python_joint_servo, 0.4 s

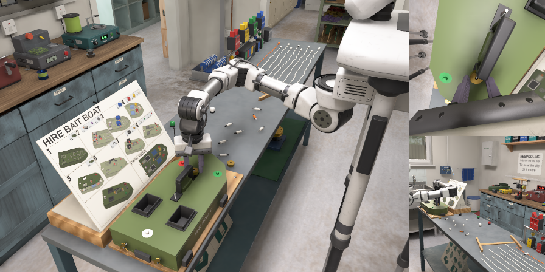R joints 19 97 -83 113 -81 94 -30, 593 279 101, 0 -1 -100, 82 57 0, 33. Torso joints 630. Base. Camera 164 1028 790, 39 -74 -55, -89 -45 -2
arm.servo_j([0.325, 1.687, -1.452, 1.973, -1.419, 1.640, -0.517])
arm.gripper.move(0.033)
torso.move(0.630)
base.move(0.000, 0.000, 0.000)

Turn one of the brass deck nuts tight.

arm.servo_j([0.329, 1.720, -1.473, 1.975, -1.395, 1.607, -0.042])
arm.gripper.move(0.025)
